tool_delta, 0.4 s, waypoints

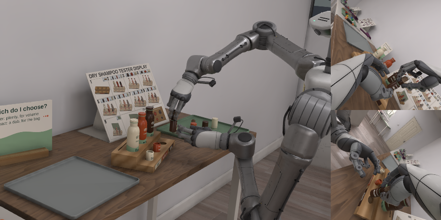R 75 510 1660, -28 96 3, -37 -8 -93, 12, tips 16 37 134, 26 65 135, 6 64 135, -12 47 60. L 123 538 1600, -57 2 82, 82 0 57, 44, tips 14 -21 134, 26 -81 135, 7 -80 135, -11 -44 71. Base. Camera 1497, 2 28 96, 100 -7 0

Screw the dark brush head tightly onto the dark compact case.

R491505522510496535489t500520493i498489496m500489495r500500500 L500499499500500500501t500501501i499499500m500500500r500500501 B500500500
